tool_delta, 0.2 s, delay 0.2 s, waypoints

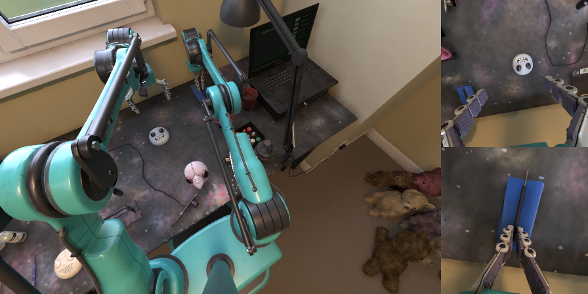R -111 752 770, 7 99 -12, -87 0 -49, 7. L -265 577 493, 0 100 0, -85 0 -53, 116. Camera 787, 0 88 47, 100 0 0

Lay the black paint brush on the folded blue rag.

R500500499500500500517 L499500500500500500500
